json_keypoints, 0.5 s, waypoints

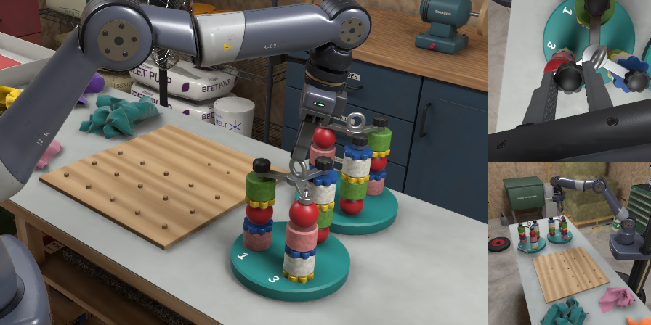R 595 -124 265, -17 13 -98, 57 82 0, 29. Base. Camera 49 -909 719, 43 78 -45, 88 -47 4
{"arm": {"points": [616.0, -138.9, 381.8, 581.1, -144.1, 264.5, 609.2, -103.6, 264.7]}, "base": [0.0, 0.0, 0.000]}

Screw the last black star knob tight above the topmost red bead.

{"arm": {"points": [613.6, -173.0, 350.8, 586.3, -169.0, 233.6, 596.3, -151.6, 233.5]}, "base": [0.0, 0.1, 0.000]}
